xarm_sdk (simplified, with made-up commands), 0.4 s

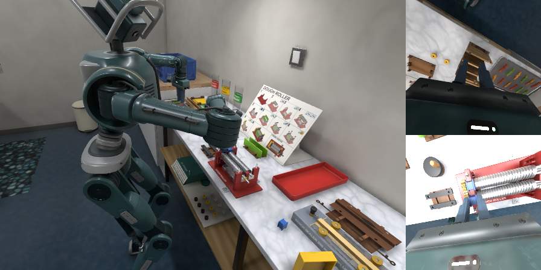R 425 -72 115, 26 7 -96, 26 -97 0, 18. L 271 351 176, 1 0 -100, -50 86 0, 25. Base. Camera 187 -844 597, 16 86 -48, 99 -16 4
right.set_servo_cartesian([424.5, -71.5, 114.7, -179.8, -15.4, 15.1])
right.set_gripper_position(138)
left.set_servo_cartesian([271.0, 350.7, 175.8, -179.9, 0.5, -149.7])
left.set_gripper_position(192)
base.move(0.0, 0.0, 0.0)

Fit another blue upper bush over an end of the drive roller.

right.set_servo_cartesian([424.7, -72.8, 107.2, -180.2, -15.8, 15.2])
right.set_gripper_position(3)
left.set_servo_cartesian([271.0, 350.5, 175.9, -179.9, 0.5, -149.7])
base.move(0.0, -0.1, 0.0)
